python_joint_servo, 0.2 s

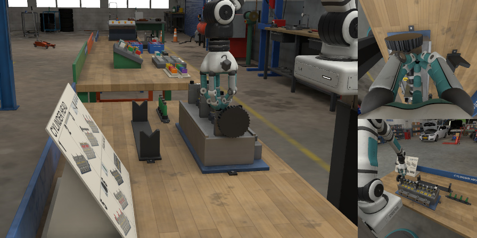R joints -19 24 112 6 44 73, 513 180 192, -3 7 -100, 53 -84 -7, 8, tips 0 -13 147, 12 -3 147, 6 10 146, -7 9 146, -11 -4 147. Torso joints 733. Base. Camera 825 1316 466, -16 -95 -26, -99 17 1
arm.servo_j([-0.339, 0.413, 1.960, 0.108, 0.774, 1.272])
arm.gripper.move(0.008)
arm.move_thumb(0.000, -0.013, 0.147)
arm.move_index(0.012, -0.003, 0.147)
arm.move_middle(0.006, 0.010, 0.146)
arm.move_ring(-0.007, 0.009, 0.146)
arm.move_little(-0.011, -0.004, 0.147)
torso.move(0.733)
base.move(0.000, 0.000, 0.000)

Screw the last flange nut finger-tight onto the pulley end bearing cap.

arm.servo_j([-0.341, 0.410, 1.966, 0.111, 0.762, 1.726])
arm.gripper.move(0.000)
arm.move_thumb(0.000, 0.001, 0.139)
arm.move_index(-0.006, 0.000, 0.136)
arm.move_middle(-0.003, -0.005, 0.136)
arm.move_ring(0.002, -0.004, 0.136)
arm.move_little(0.007, 0.000, 0.135)
